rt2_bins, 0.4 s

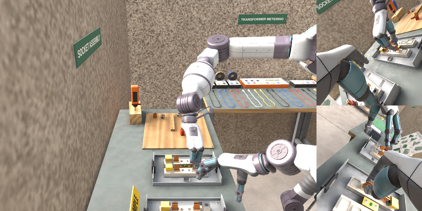R 631 155 918, 0 -1 -100, -10 100 -1, 0, tips 21 45 153, 24 71 155, 9 55 80. L 557 345 971, 31 -4 -95, -84 45 -30, 119, tips 21 14 152, 30 -130 154, 6 -130 154. Base. Camera 698 1068 1592, 8 -91 -41, -100 -9 -1

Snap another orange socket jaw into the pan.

0 130 128 125 140 128 108 255 128 128 128 128 128 128 128 128 128 128 128 128 128 128 128 0 128 128 128 128 128 128 128 128 128 128 128 128
